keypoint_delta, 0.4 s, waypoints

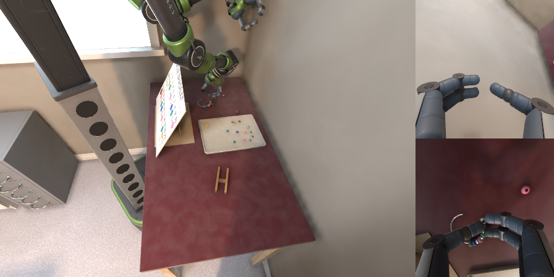R 41 703 903, -4 100 0, 100 4 -2, 0, tips 0 -9 129, 12 9 131, -12 6 130. L 222 289 892, 72 12 -68, -37 90 -23, 16, tips 0 17 129, 12 -16 130, -12 -16 130. Base. Camera 732, 2 77 64, 100 -2 0

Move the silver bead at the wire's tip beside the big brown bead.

R571494478507500511503499495t500501499i500495498m500500500 L500500500498504499501496501t500500500i500500500m500500500 B500500500
